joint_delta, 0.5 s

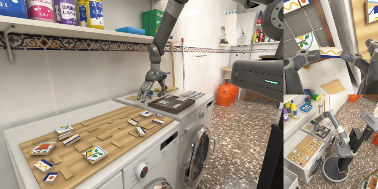R joints 57 47 1 97 -9 44 -99, 387 -460 71, 2 5 -100, 87 50 4, 46, tips 0 -36 158, 30 95 177, 0 33 160, -30 95 176. Torso joints 876. Base. Camera 425 402 324, 5 -96 -27, -100 -4 -1

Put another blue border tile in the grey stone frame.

R565543534434423526306485t500507498i500500500m500489496r500500500 B500500500
